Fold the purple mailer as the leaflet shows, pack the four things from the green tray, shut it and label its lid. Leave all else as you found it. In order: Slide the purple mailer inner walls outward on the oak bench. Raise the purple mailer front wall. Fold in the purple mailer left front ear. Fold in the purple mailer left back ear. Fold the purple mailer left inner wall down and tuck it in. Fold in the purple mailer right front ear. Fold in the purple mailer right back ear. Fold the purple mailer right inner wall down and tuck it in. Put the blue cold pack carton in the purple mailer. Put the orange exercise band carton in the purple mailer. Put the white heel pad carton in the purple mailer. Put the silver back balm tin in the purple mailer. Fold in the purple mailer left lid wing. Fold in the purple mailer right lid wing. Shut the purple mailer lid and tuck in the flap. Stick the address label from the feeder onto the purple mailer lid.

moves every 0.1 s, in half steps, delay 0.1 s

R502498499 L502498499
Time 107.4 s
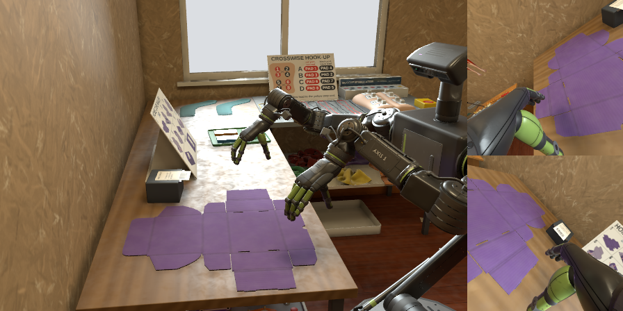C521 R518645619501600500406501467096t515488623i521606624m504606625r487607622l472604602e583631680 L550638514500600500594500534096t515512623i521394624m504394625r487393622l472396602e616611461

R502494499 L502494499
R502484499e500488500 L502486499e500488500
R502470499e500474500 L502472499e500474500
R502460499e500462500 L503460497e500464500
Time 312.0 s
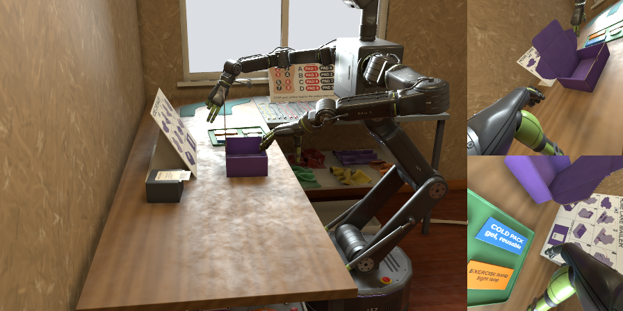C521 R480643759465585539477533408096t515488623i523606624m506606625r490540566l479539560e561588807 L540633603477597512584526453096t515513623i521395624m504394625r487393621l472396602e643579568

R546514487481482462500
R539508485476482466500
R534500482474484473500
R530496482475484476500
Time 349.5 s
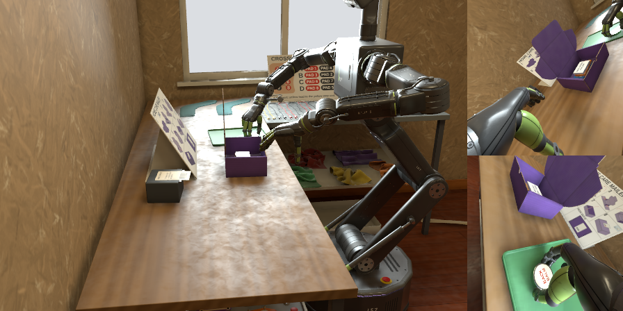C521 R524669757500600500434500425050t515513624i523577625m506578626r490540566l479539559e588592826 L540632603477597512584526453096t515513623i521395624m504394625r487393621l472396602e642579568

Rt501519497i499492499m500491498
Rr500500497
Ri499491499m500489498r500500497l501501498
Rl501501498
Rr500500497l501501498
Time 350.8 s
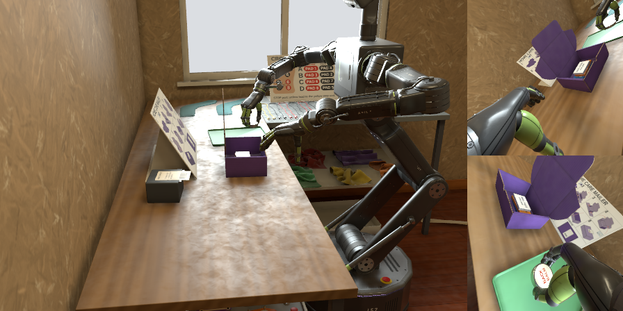C521 R522650750500600501425501434047t516515624i524576625m506577626r490541557l478541552e587589827 L540632603477597512584526453096t515513623i521395624m504394625r487393621l472396602e642579568

R472466402498550501500e410534431
R474474395498548501500r500502499l500500499e404538413
R482484392498538501500
R487492391500530500500
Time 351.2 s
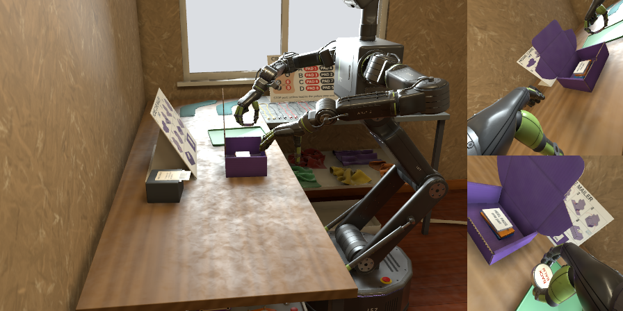C521 R516644728500600500407500463047t516515624i524576625m506577626r490543556l478542551e569595813 L540632603477597512584526453096t515513623i521395624m504394625r487393621l472396602e642579568

R489496390501524502500
R491498389501522502500
R492500391500522500500e448514378
R492502393500522500500e458506377
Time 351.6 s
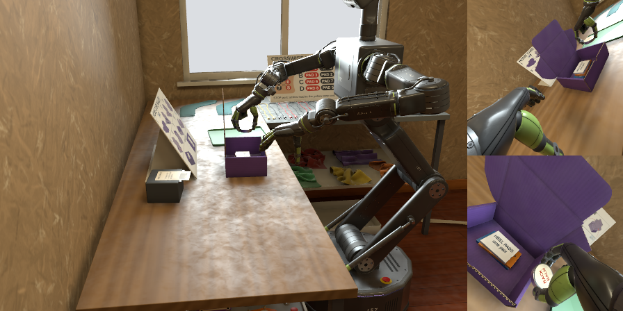C521 R514644704500600501402500481047t516515624i524576625m506577626r490543556l478542551e553602788 L540633602478597512584526453096t515513623i521395624m504394625r487393621l472396602e642579568

R491504394498520501500
R489516403499516503500
R485536416501510502500
R486550439
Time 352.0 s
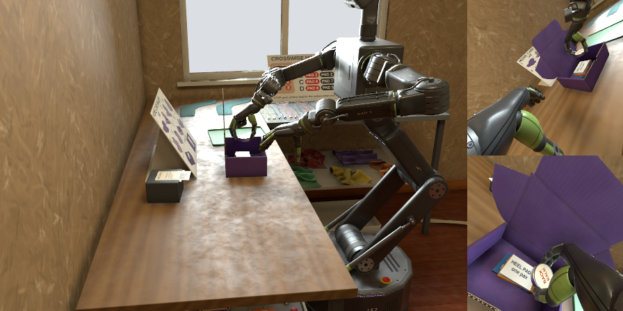C521 R512647682500600501400500495047t516515624i524576625m506577626r490543556l478542551e547604763 L540633602477597513584526453096t515513623i521395624m504394625r487393621l472396602e643579568

R489556468498502501500
R497544490498500501500
R500520500
hold
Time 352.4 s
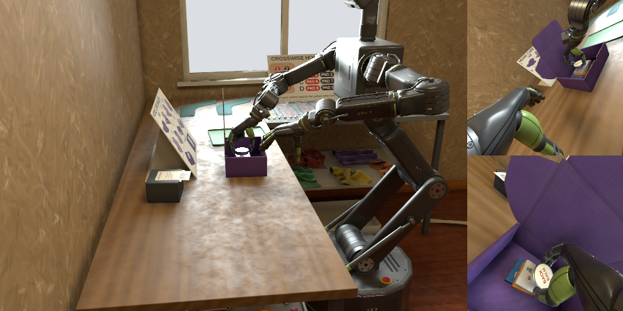C521 R510657675500600501400500496047t516515624i524576625m506577626r490543556l478542551e548608753 L540633602477597513584526453096t515513623i521395624m504394625r487393621l472396602e642579568

hold
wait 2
R501498504
hold
R501498504
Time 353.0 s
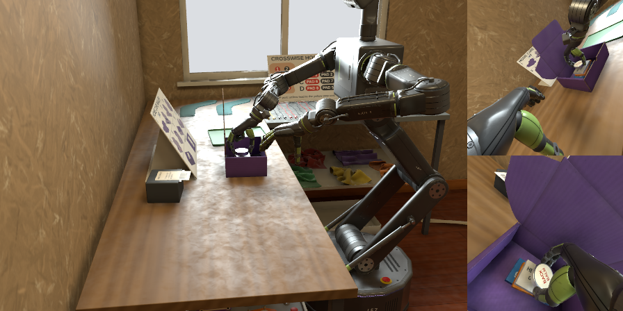C521 R510657675500600500400500496047t516515624i524576625m506577626r490543556l478542551e549609753 L540633602477597513584526453096t515513623i521395624m504394625r487393621l472396602e642579568

hold
hold
hold
R501500502e497494499
R501504504
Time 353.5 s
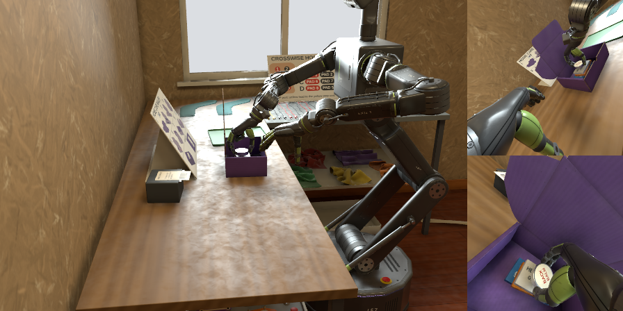C521 R509657675500600500400500496047t516515624i524576625m506577626r490543556l478542551e549609753 L540633602477597513584526453096t515513623i521395624m504394625r487393621l472396602e642579568

R501506504
R503510503
R503510501
R503510501
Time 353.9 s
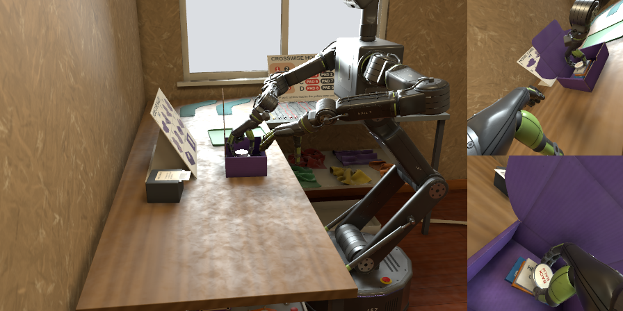C521 R509659675500600500400500496047t516515624i524576625m506577626r490543556l478542551e549609753 L540633602477597513584526453096t515513623i521395624m504394625r487393621l472396602e642579568

R503498501
hold
R501498502
hold
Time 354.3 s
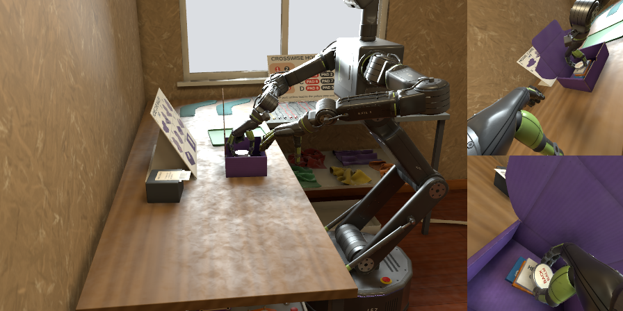C521 R509659675500600500400500496047t516515624i524576625m506577626r490543556l478542551e549609753 L540633602477597513584526453096t515513623i521395624m504394625r487393621l472396602e642579568

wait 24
Li501500500r500510502l500502501
Li502500500m501500500r500537496l502522507
Lm502500500r502561471l506553496
Lr503551447l507560468
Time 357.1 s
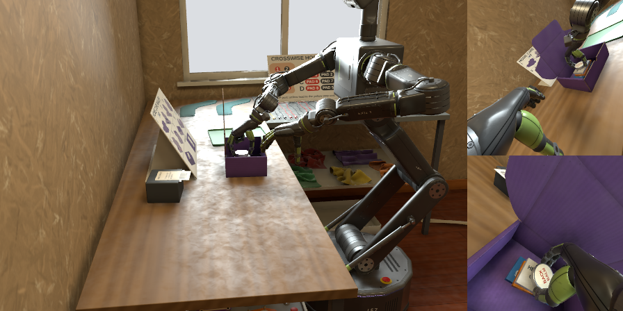C521 R509659675500600500400500496047t516515624i524576625m506577626r490543556l478542551e549609753 L540633602477597513584526453096t515513623i522395624m504394625r487410623l472403606e642579568

Lr502524453l504537452
Lr501504475
Ll500500488
Lr500500498l501500498
